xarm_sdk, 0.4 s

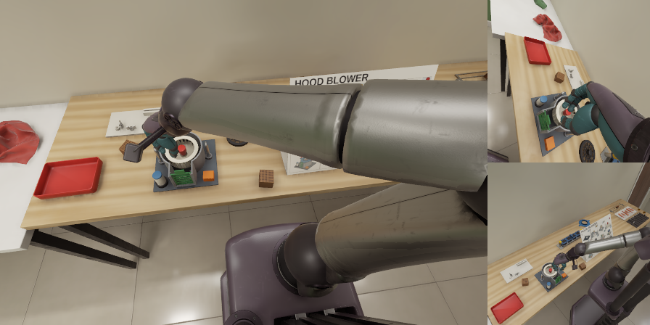R 336 289 198, 0 0 -100, 70 71 0, 15, tips 15 32 124, 24 61 125, 7 61 125, -10 40 66, -21 39 60. Base. Camera 8 147 646, 51 -7 -85, -13 -99 0
arm.set_servo_cartesian([335.8, 289.4, 197.8, 179.8, 0.2, 135.2])
arm.set_gripper_position(129)
arm.move_thumb(15.3, 31.8, 124.0)
arm.move_index(24.1, 61.2, 124.9)
arm.move_middle(6.7, 61.5, 125.3)
arm.move_ring(-10.2, 40.4, 65.7)
arm.move_little(-21.3, 39.2, 59.8)
base.move(0.0, 0.0, 0.0)

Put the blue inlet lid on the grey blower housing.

arm.set_servo_cartesian([336.2, 288.9, 198.5, 179.8, 0.2, 135.2])
arm.set_gripper_position(133)
arm.move_thumb(15.2, 30.8, 124.1)
arm.move_index(24.1, 61.1, 125.0)
arm.move_middle(6.7, 60.9, 125.2)
arm.move_ring(-10.3, 40.3, 65.7)
arm.move_little(-20.9, 39.3, 59.8)
base.move(0.0, -34.6, 0.0)
